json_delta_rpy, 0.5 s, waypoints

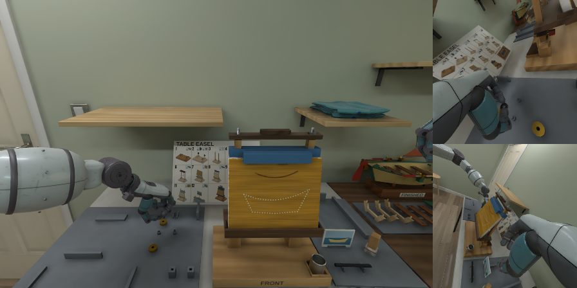R 646 -511 1206, 11 17 -98, 55 81 21, 34, tips 21 31 153, 33 85 154, 9 86 154. L 833 209 885, 0 0 -100, -70 72 0, 5, tips 24 -41 133, 26 -77 135, 9 -55 81. Base. Head 0 20. Camera 242 0 1387, 94 0 -34, 0 -100 0

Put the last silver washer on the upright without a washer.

{"right": {"position": {"x": 0.0, "y": -0.5, "z": 0.3}, "thumb": {"thumb_x": -0.1, "thumb_y": 0.1, "thumb_z": 0.0}, "index": {"index_x": 0.0, "index_y": -0.6, "index_z": 0.0}}, "left": {"position": {"x": -17.2, "y": -93.3, "z": 166.2}, "rotation": {"roll": 1.1, "pitch": -2.2, "yaw": -9.4}, "grip": 0.00, "thumb": {"thumb_x": 0.2, "thumb_y": -2.1, "thumb_z": -0.8}, "index": {"index_x": 0.9, "index_y": 3.2, "index_z": -1.9}, "middle": {"middle_x": 0.0, "middle_y": -0.1, "middle_z": 0.0}}, "head": {"pan": -0.1, "tilt": 0.0}}
